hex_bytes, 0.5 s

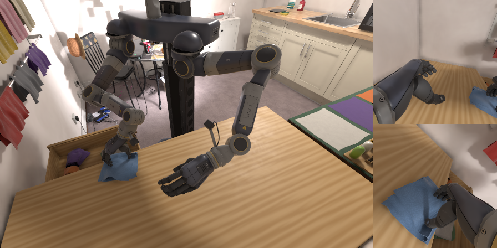R -325 653 481, -1 100 0, -91 -1 -42, 68, tips 15 5 124, 21 88 125, 4 88 125, -12 89 121, -27 89 109. L -66 498 301, -77 62 12, 43 37 82, 69, tips 15 -5 125, 21 -89 125, 4 -89 126, -13 -90 122, -27 -88 110. Base. Camera 1449, -2 67 74, 100 3 0

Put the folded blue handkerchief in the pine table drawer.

7FE8016A37EE7FA7B04AE80280D7FE8008008007FC80480480080080080080080080080080080080080045A800800800800800800800800800800800800800800800800800800
